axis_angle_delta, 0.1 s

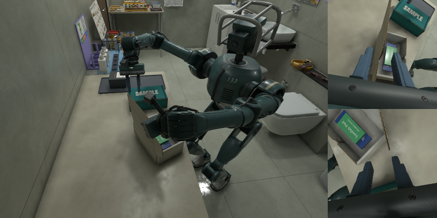R 536 -168 1026, 14 34 -93, 85 -52 -6, 34. L 607 129 1098, -7 -79 -62, -99 0 11, 34. Base. Camera 822 517 1525, -43 -63 -65, -84 54 2

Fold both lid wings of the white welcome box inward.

right position: 1.0 0.7 0.5; rotation: 0.18 0.13 -0.98 6.4
left position: 0.0 0.0 0.0
base: 0.0 0.0 0.0
